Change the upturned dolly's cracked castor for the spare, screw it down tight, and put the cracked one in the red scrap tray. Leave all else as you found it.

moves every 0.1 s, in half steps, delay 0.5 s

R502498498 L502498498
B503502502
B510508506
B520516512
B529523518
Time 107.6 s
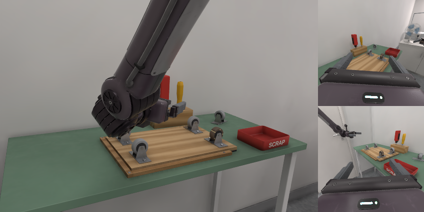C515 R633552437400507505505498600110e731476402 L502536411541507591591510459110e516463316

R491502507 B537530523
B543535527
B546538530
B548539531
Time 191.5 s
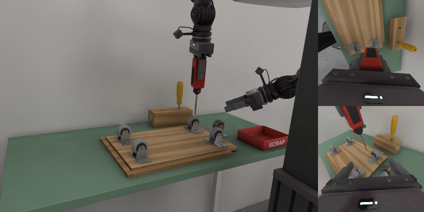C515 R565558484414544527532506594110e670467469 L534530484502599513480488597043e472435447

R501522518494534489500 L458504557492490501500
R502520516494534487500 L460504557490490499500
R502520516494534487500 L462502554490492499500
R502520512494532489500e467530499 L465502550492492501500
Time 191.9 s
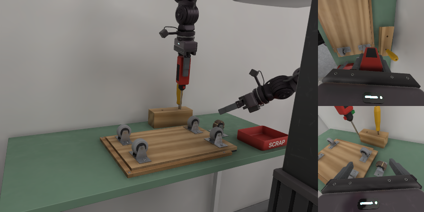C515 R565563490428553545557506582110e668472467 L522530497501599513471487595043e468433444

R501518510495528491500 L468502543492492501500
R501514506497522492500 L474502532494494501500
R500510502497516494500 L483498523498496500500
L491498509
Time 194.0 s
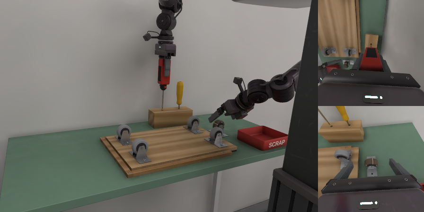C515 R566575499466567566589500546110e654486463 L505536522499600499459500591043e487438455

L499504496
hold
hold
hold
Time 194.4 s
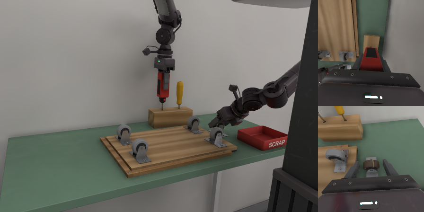C515 R563583503466567566589500546071e649489463 L505551522500600499459501591043e494447456

hold
L499494494
hold
hold
hold
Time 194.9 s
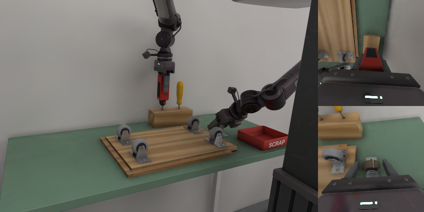C515 R563585504466567566589500546071e647490462 L505552522500600499459500591043e495449456

R500500498502500500460 L499498496500500500528
R500500498502500500460
R500498498500500500460
hold
R500498498
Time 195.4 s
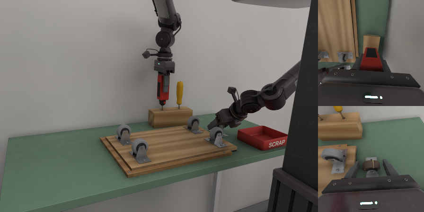C515 R563585504466567566589500546071e647490462 L505552522500600500459500591042e494448456

R500498498500500500460
R500498498500500500490
R500498498500500500490
R500492498500500500490 L501488494
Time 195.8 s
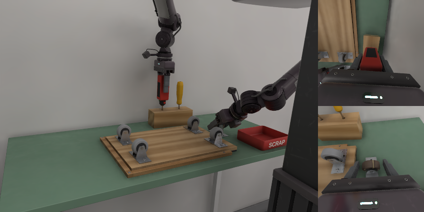C515 R563585504466567566589500546064e647490462 L505552522500600499459500591058e495449456

R500482498 L501470494
R500468498 L499450494e482464503
R500456498 L497432494
R503448495 L497418492502500500500
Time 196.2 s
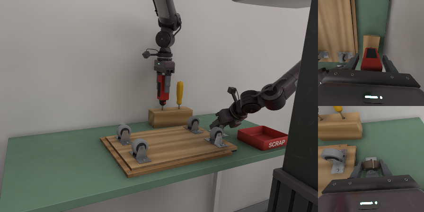C515 R563585504466567566589500546049e647490462 L505552522500600500459500591070e495449456

R515446490 L496412486506500499500
R532456481 L488430475514500502500
R548476473 L481464464527500502500e402492440
R557492465 L475488457535500503500e398512424
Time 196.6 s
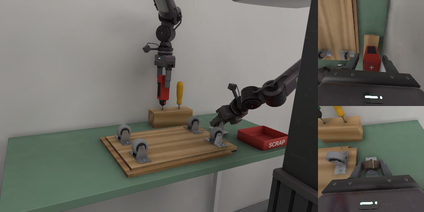C515 R563580504466567566589500546049e649488463 L505544522500600500459500591070e491444456

R559498465 L475498455537500503500e411512420
R561502465 L477502457537502503500e426506422
R562502467 L479504457537502503500
R564504466 L479502457537500503500
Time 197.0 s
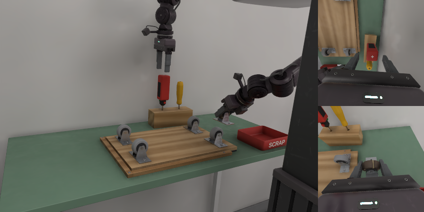C515 R568570502466567566589500546049e656483464 L503529519498600508459492591070e478433451

R564502468 L479500457538500500500
R560504469 L479502457536500501500
R554504472 L480500461533500501500
R545502475 L485500468527500502500
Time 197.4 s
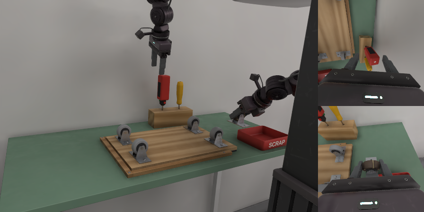C515 R582570494466567566589500546049e665478462 L498528510496593536460466585070e458435434

R534502481 L488498475520500501500
R523502489500502500500 L492498485514500502500
hold
hold
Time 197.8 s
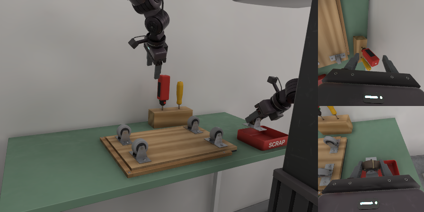C515 R595571488466567566589500546049e672474458 L493529500495580560461443572070e446438414

hold
hold
hold
hold
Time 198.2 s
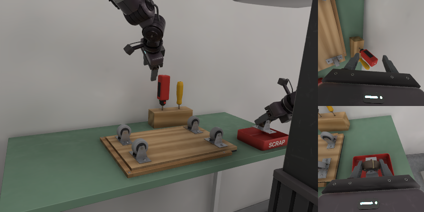C515 R602572484466567566589500546049e675472456 L491529496493571570462433564070e443440402

R501498496 L502498498
hold
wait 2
R502526498
R502552498e472532502
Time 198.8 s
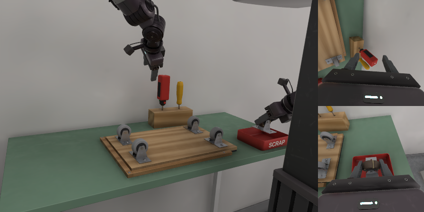C515 R602572484466567566589500546049e675472456 L491529496494571570462433564070e443440402

R500554498
R500544498
R500526498
R500506498
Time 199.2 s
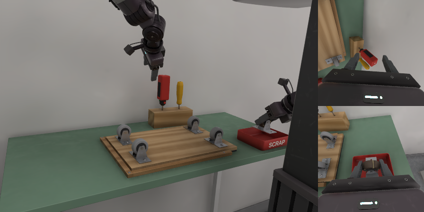C515 R602572484466567566589500546049e675472456 L491529496494571570462433564070e443440402

hold
hold
R502500498500500500521
hold
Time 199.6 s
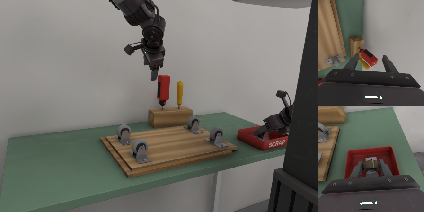C515 R602584484466567566589500546049e670479456 L491529496494571570462433564070e443440402

hold
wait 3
R500496498
R501478496
R504456489
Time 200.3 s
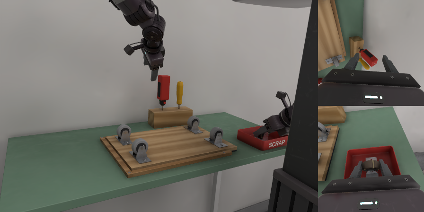C515 R602584484466567566589500545049e669479455 L491529496494571570462433564070e443440402

R510434482
R515418476
R517408467
R520410459
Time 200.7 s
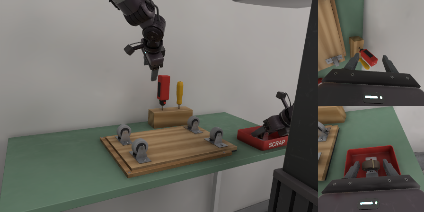C515 R602584484466567566589500546070e669479455 L491529496494571570462433564070e443440402

R517428463
R512452474
R508476485
hold
